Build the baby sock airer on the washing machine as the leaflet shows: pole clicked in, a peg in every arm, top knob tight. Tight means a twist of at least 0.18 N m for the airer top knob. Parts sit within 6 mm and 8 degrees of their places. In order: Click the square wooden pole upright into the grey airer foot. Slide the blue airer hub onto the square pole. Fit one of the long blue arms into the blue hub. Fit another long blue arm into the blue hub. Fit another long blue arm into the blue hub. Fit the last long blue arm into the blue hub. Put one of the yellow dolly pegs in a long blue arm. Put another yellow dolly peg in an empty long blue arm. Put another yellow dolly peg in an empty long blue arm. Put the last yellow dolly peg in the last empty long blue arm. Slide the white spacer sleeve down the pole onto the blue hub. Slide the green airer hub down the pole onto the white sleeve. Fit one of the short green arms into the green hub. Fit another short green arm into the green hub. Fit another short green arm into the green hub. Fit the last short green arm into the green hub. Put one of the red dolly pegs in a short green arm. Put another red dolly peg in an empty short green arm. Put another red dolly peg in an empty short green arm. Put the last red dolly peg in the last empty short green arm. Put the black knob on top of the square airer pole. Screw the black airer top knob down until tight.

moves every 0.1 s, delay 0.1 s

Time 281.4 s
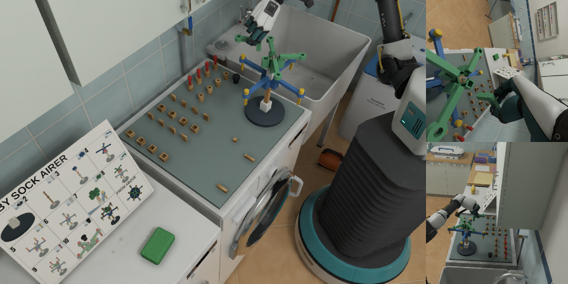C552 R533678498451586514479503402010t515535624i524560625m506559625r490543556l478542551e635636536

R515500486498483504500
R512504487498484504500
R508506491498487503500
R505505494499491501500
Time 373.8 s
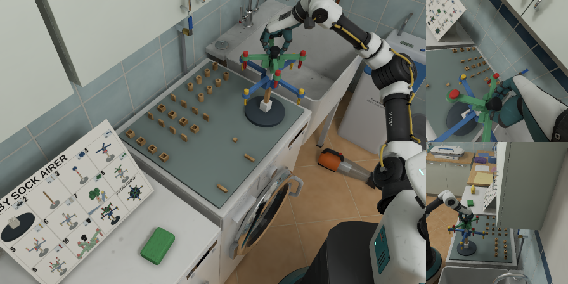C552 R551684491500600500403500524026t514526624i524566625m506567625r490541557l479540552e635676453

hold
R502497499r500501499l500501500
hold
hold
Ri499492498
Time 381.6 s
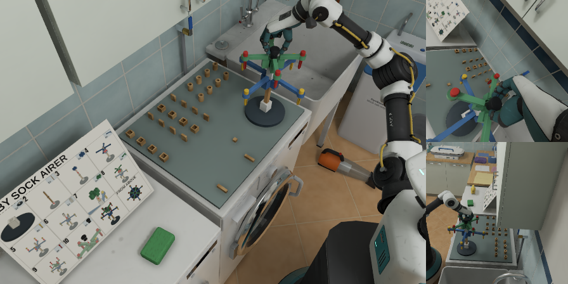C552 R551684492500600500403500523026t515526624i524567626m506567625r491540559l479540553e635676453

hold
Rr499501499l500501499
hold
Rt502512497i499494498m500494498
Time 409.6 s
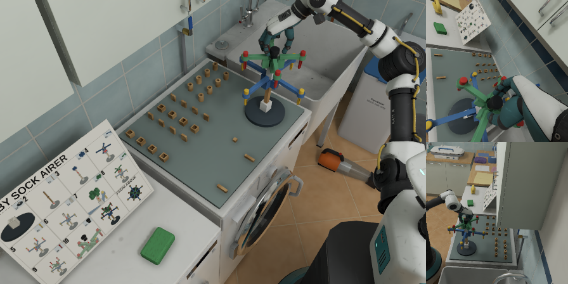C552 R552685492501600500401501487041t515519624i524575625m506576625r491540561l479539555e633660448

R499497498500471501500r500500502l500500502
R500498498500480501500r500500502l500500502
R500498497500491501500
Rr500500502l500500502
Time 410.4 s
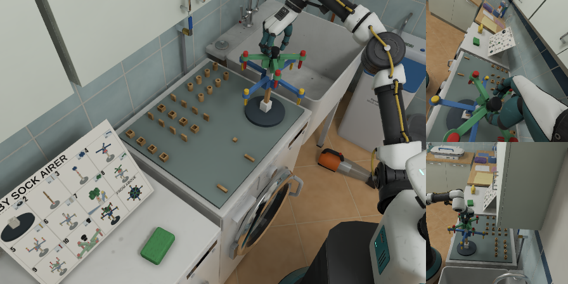C552 R552684492500600500414500450042t515519624i524575625m506575625r490540566l478539560e614650442

R501499498500501500500t499504500i500495500m500495500
R501499498501502500500t499503500i500495500m500495500
R502499497501502500500t500503500i500495500m500496500
R502498497500502500500t500503500i500495500m500495500
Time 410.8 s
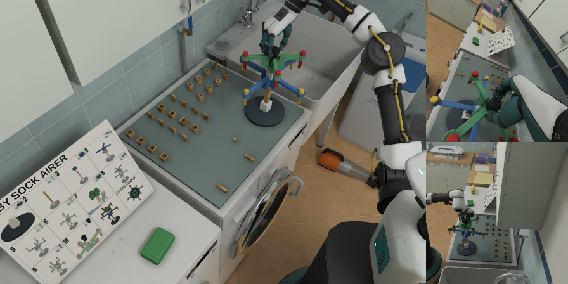C552 R551684492500600500413500451031t515523624i524569625m506569625r490540566l478539560e614650442

R502499498500503500500t500502500i500499500m500499500
R502499498500505500500t501509498i499497498m500496498r500500498l501500498
R502499498500510500500t502515496i499494498m500494497r500500497
R503499498500520500500t502516496i499492498m499493497l501500497
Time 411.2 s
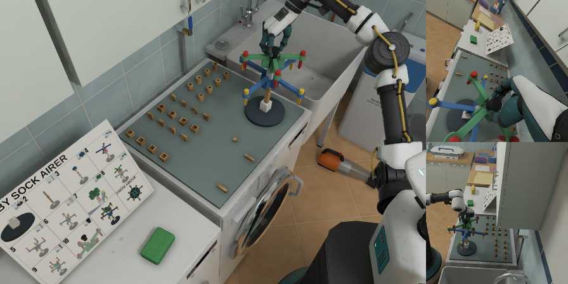C552 R551684492500600500411500455028t514524624i524567625m506568625r490540565l479539559e617650443

R503499498500527500500t502516496i499491498m499491497r500500497
R502499498500530500500r500500497l501500498
R501499498501532500500t503514497r500500497l500500498
R501499498501534500500r500500497l500500498
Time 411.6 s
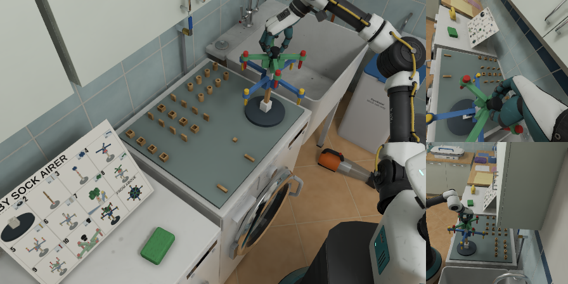C552 R552684492501600499401501485026t514527624i524567625m506568625r490540562l479539556e632659447

R501498498501530500500
R501498499500518500500r500501497l500501498
R501498498
hold
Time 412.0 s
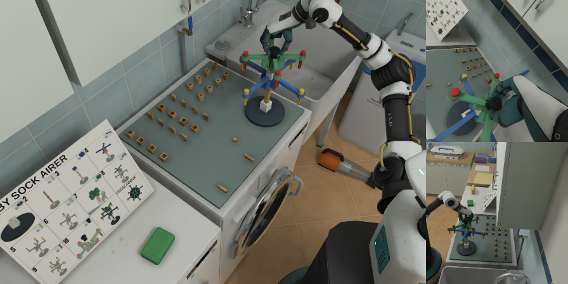C552 R551684492500600500403500524026t515526624i524567625m506568625r490540559l478540553e635677454

Rt502515496i498491498r500501499l500501498
Rt502513497i498493498m500493498l500501499
R501498499500499500500t501505499i499497499m500497499
R501498499500497500500t500499500i501500500m500501500r500499501l500499501
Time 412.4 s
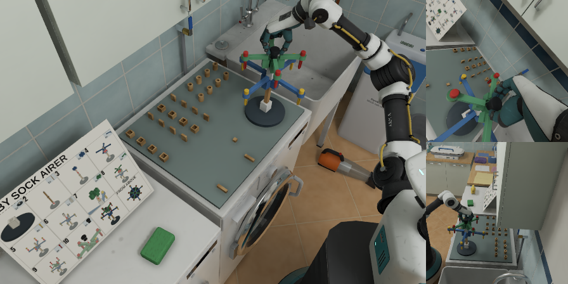C552 R551684491500600500403500524026t515526624i524567625m506568625r490541557l478541551e635677454

R502499498500492500500t500497500i501503500m500503500
R502499498500487500500t500496500i500504500m500504500
R502499499500479500500t500494500i499507500m500506500r500500502l501500502
R502498499500472500500t500496500m501506500r500501504
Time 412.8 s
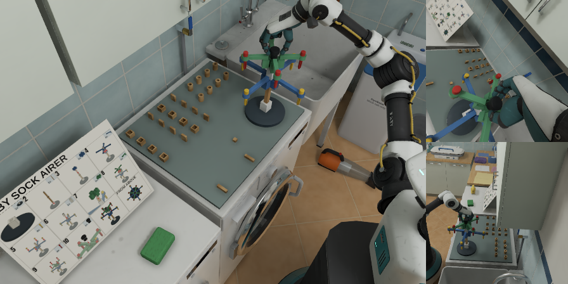C552 R552684491501600500401501514033t515523624i525570625m506571625r490540558l478540552e636673452

R501497499500468501500i500503500m501502500r500500504l501499505
R500497498500468501500
R499497498500469501500m500499500r500500502l500499504
R499498498500472501500r500500502
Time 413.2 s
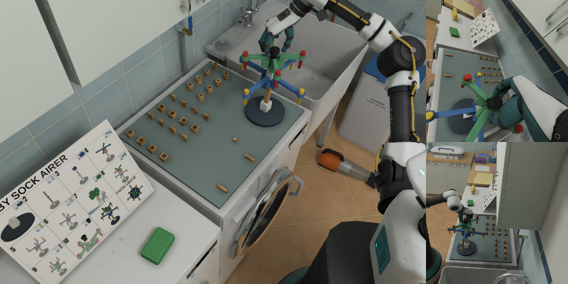C552 R552684492501600500404501473041t515519624i524575625m507575625r490540562l479539557e628654445

R499498497501483501500r500500502
Rr500500502
Rr500500502
hold
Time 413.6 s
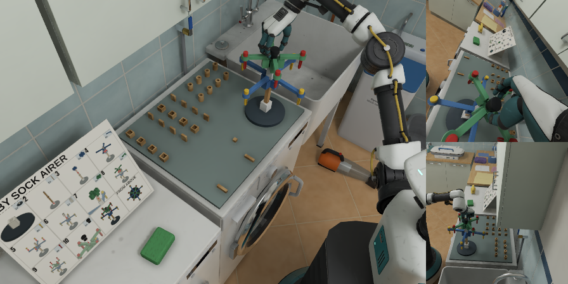C552 R551684492500600501414501449041t514519624i524575625m506575625r490540564l478539559e614650442

Rt501501500i500499500m500499500
Rt501505500i500495500m500495500
R501499498499501500500
Rt500504500i500495500m500495500
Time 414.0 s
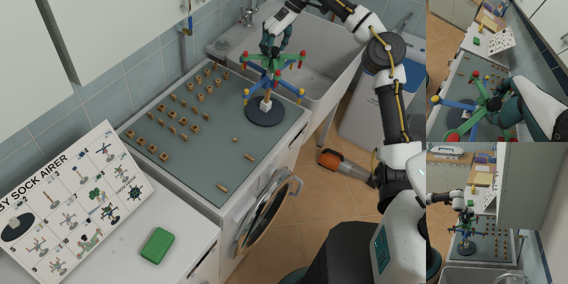C552 R551684492500600500414500450038t515520624i524573625m506573625r490540566l478539559e614650442

R502498498500502500500t500503500i500495500m500495500
Rt500503500i500495500m500495500
R501499497500502500500t500499500i500495500m499500500
R502499498500504500500t500504499i499498499m500498499
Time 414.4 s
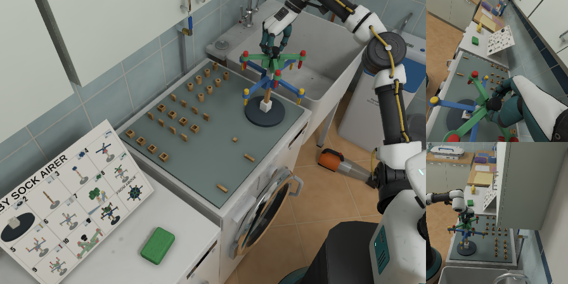C552 R551684492500600500413500451029t515524624i524568626m507568626r490540566l478539559e615650442

R502499498500506500500t501512498i499496499m500495498r500500498l501501498
R503499498500513500500t501516496i499495498m500493497r500500497
R503499498500522500500t501511498m500494498l501500497
R502499498500529500500t502511497i499493498m500493498r500500497l500500498
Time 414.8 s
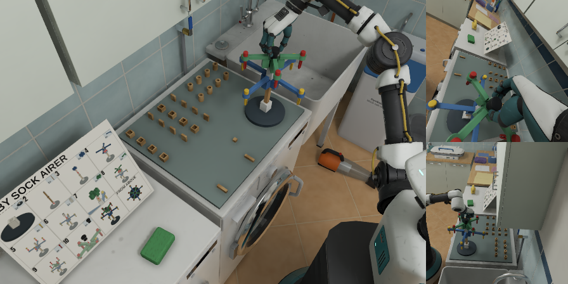C552 R552684492501600499408500460027t515526624i524567625m506568625r490540564l479540558e620651443

R502499498501531500500t503513497i498491498m500491497r500500497l500500498
R501499498501532500500t503515496m499490497r500500497l500500498
R501499498501534500500i498490498m499489497r500500497l500501498
R501498498500527500500l500501498
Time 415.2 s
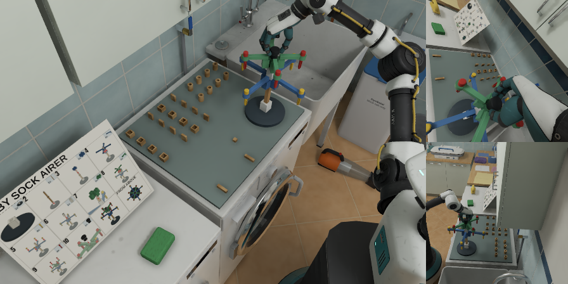C552 R552684492500600500400500500027t514527624i524567625m506569625r490540560l479540555e635666450

R500498498500514500500r500501497l500501498
hold
hold
Rt502516496m500491497r499501499l500501499
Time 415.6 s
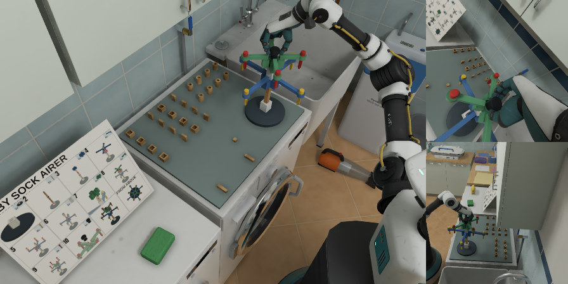C552 R551684492500600499403500524026t515526624i524567626m506567625r491541557l478541552e635678454

Rt502512498i499494499m500494498
R502498499500498500500t500503499i500498499m500498499r501500500l500499500
R502498499500495500500t500499500i500501500m500501500r501499501l500499501
R502499498500491500500t500497500i500503500m500503500
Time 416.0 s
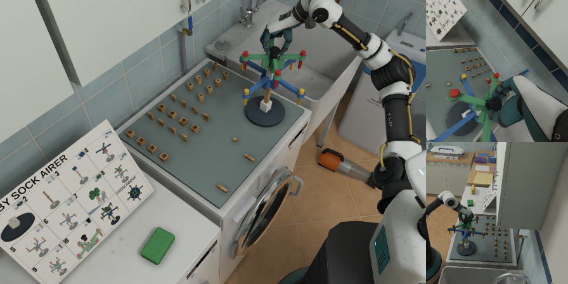C552 R551684492500600499403500522028t515525624i524568626m506568626r491541557l478541552e635677453

R502499498500486500500t500495500i500506500m500505500
R502499499500477500500t500494500i500507500m500507500r499500503l500500502
R501498499500470500500t500496500r499499503l501498503
R500497498500467501500i500501500m501502500r499501505l501499505
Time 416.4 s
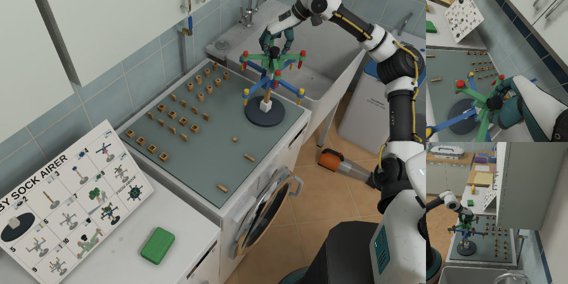C552 R552685492501600499400501498040t515520624i524575626m506575626r490541559l478541553e636668451

R499497498500468501500r500500505l500500503
R499498498500470501500r500500504l500500503
R499498498501475501500m500499500r500500502
R500498497501486501500r500500502
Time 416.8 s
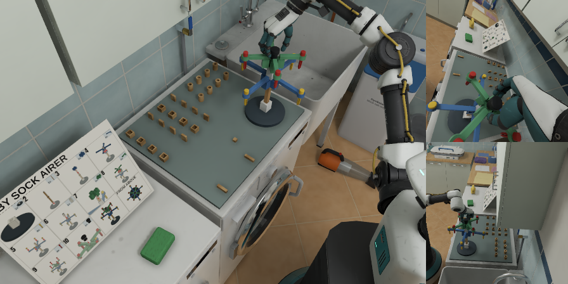C552 R552684492501600499410500456042t515519624i524575626m507576626r490540565l478539558e620651443

Rl501500501
hold
Rl500500501
Rt500503501i500495500m500496500
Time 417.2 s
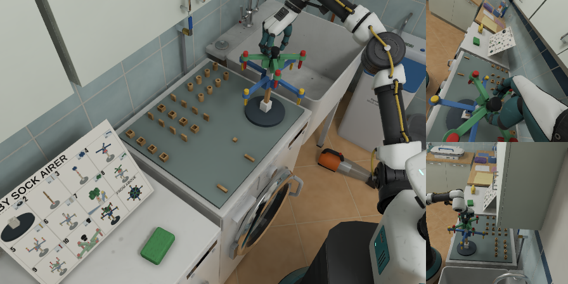C552 R552684492500600500414500449042t515519624i524575626m506575626r490540566l479539559e614650442

Rt500505501i500494500m500494500
R501499498500501500500t500505500i500494500m500494500
Rt500506500i500494500m500494500
R502498498500502500500t500506500i500494500m500494500
